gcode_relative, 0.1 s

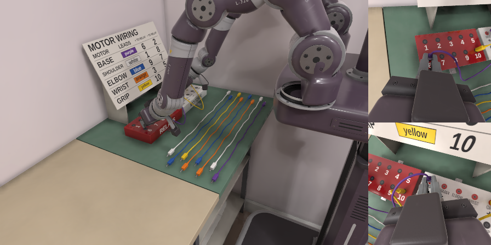R 615 -44 75, 64 34 -69, 48 -88 1, 11. L 557 202 74, 68 -24 -69, -34 -94 0, 11. Base. Camera 17 814 565, 45 -72 -53, -86 -50 -4

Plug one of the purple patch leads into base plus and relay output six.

T1 G91 G1 X-0.2 Y0.1 Z-5.4 A0.0 B0.0 C0.0 S0.0
T2 G91 G1 X-0.2 Y-0.2 Z-5.1 A0.0 B0.0 C0.0 S0.0
